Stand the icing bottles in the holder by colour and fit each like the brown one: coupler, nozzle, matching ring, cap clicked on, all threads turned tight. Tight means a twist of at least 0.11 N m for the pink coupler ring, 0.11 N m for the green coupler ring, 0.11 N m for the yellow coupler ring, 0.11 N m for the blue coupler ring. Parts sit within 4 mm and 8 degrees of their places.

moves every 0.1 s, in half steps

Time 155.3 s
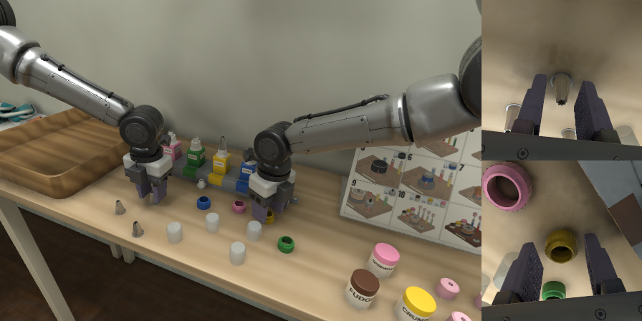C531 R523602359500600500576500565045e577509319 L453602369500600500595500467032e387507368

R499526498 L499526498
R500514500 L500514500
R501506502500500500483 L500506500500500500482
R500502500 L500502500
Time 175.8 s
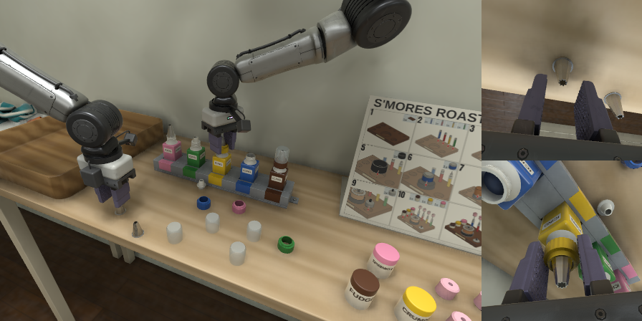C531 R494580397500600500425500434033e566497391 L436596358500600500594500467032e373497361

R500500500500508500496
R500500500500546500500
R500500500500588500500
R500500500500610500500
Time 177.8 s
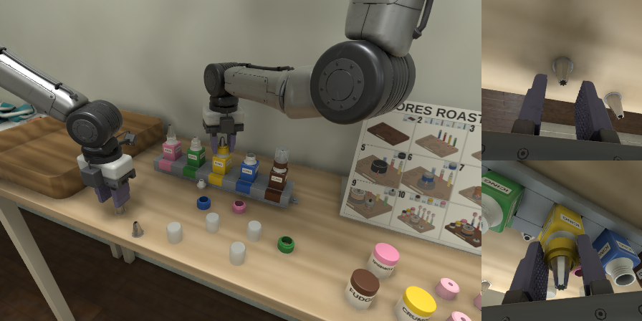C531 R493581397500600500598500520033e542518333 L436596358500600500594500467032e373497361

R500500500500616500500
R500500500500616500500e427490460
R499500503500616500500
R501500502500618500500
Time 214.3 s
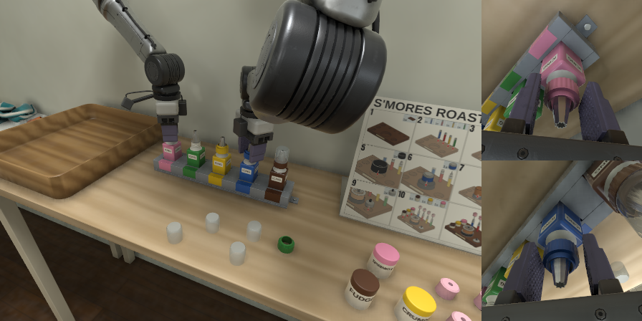C531 R512580389500600500551500414042e519512311 L456581411500600500481500598042e403481444

R501500502500474500500 L500500500500476500500
R501500502500432500500 L500500500500432500500
R500500500500398500500 L500500500500398500500
R499500498500386500500 L500500500500386500500
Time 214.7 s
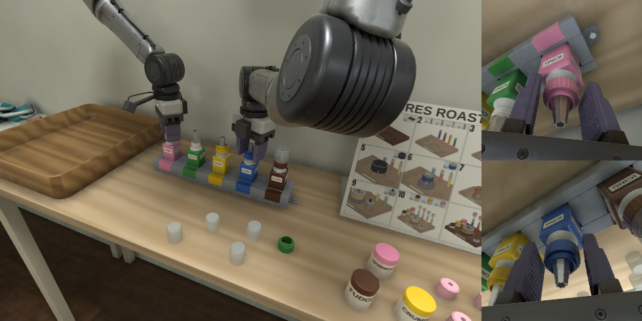C531 R512580390500600500581500441042e529514312 L456580411500600500444500583042e398484439

R500500500500384500500 L500500500500386500500
R500500500500384500500 L500500500500386500500
R502500499500386500500 L500500500500384500500
R500500500500386500500 L500500500501384502500
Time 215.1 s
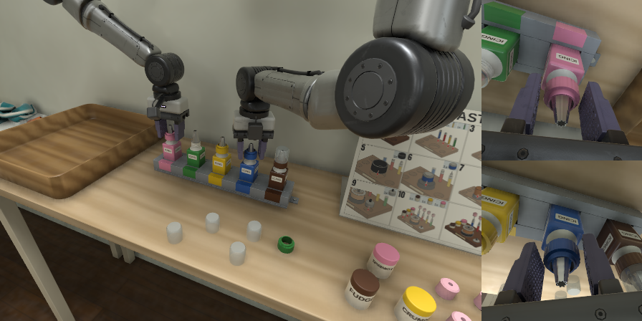C531 R512580389500600500598499518042e548516318 L456580411500600500401500516042e390489429

R500498500498386501500 L500500500500384500500
R500498500498384501500 L500502500500386500500
R500500500501384502500 L499502498500386500500
R500500500501386502500 L500500500500386500500
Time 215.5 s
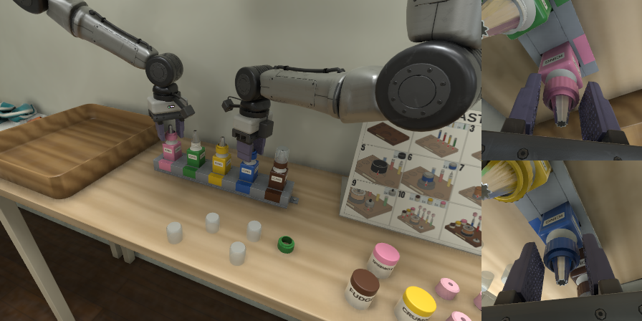C531 R512580389500600500554500584042e563515328 L456581411500600500420500440042e385494418

R500500500500386500500 L502500499500384500500e487518451
R499500503500386500500 L500500500501384502500
R501500502500384500500 L500500500501384502500
R500498500498384501500 L499500498500384500500
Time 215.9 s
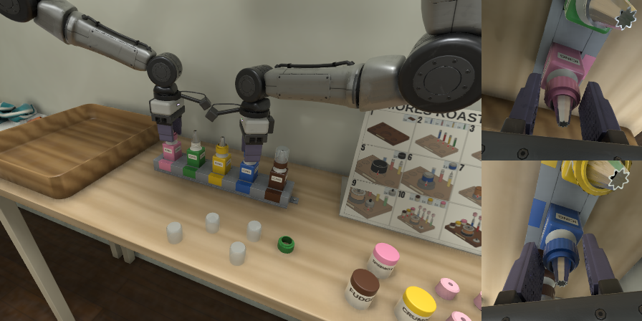C531 R512580390500600501476500597042e574512341 L456581411500600500489500401042e383498408

R499498498498384501500 L500500500502384499500
R498500501500384500500 L501500502502384499500
R500500500500384500500 L502500499500386500500
R501500502500386500500 L499500498500386500500
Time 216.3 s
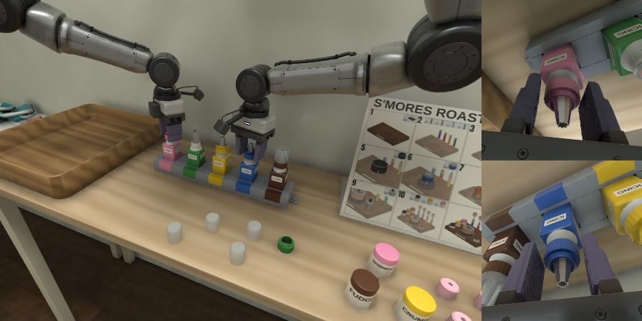C531 R512580389500600500418500557042e581507355 L456580411500600500557500418042e383503394

R501498502500386500500 L500500500500384500500e511520433
R500500500500386500500 L500500500500384500500
R500500500498384501500 L500500500500386500500
R500500500498384501500 L502500499500386500500
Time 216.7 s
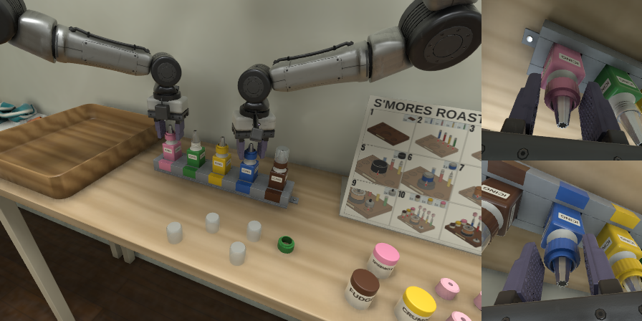C531 R512580390500600500405500470042e584501369 L456580411500600500600500495042e386507380

R500498500500410500500 L500500500501410502500
R500498500500452500500 L500500500501452502500
hold
hold
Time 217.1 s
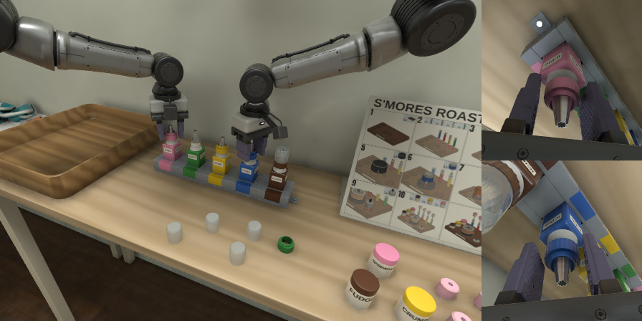C531 R512580389500600500425500434042e584498377 L456580411500600500593500536042e390509371

R500500500500502500487 L500500500500500500488
hold
hold
hold
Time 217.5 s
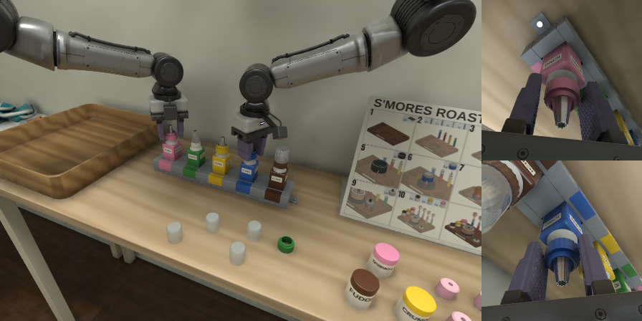C531 R512580389500600500425500434033e584498376 L456580411500600500593500536037e390509371

hold
hold
R500500500500524500500 L500500500500526500500
R498500501500568500500 L500500500500568500497e474486553
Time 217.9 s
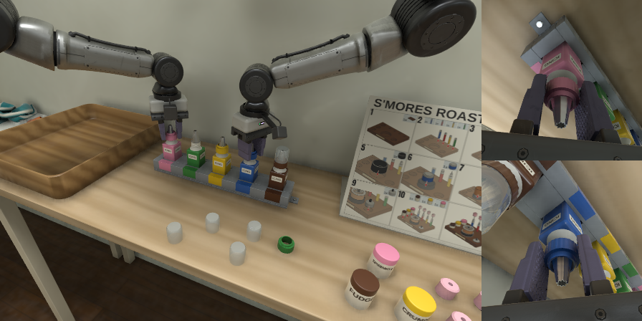C531 R512580389500600500421500438033e584498375 L456580411500600500595500531033e389509372

R498500501500602500500 L500500500500602500497
R500500500500614500500 L500500500499614498497
R500502500501614502500 L500500500499616498497
R500502500500616500500 L500500500500616500497
